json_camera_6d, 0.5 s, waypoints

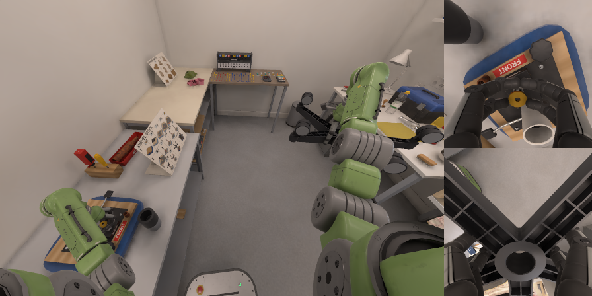R 492 -61 676, 0 70 72, 43 -65 63, 118, tips 17 -64 145, 18 70 144, -18 45 146, -18 -40 146. L -519 352 659, 0 70 71, -57 59 -58, 0, tips 18 10 130, 18 -3 130, -18 -21 130, -18 21 130. Base. Camera 1546, 0 -70 -71
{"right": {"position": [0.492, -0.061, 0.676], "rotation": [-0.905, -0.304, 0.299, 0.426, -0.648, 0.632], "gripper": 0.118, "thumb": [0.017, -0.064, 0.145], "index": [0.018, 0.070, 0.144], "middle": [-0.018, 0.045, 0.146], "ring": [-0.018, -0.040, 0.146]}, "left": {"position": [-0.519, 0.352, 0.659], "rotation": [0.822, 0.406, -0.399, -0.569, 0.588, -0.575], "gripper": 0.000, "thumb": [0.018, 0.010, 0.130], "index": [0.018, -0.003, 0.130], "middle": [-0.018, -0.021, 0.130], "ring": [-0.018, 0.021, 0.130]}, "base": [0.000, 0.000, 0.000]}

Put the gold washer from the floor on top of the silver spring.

{"right": {"position": [0.492, -0.064, 0.672], "rotation": [-0.904, -0.294, 0.309, 0.426, -0.649, 0.630], "gripper": 0.103, "thumb": [0.019, -0.003, 0.138], "index": [0.018, -0.012, 0.133], "middle": [-0.018, -0.027, 0.105], "ring": [-0.018, 0.027, 0.106]}, "left": {"position": [-0.521, 0.356, 0.661], "rotation": [0.822, 0.406, -0.399, -0.569, 0.588, -0.575], "gripper": 0.000, "thumb": [0.018, 0.009, 0.130], "index": [0.018, -0.001, 0.129], "middle": [-0.018, -0.019, 0.129], "ring": [-0.018, 0.019, 0.129]}, "base": [0.000, 0.000, 0.000]}
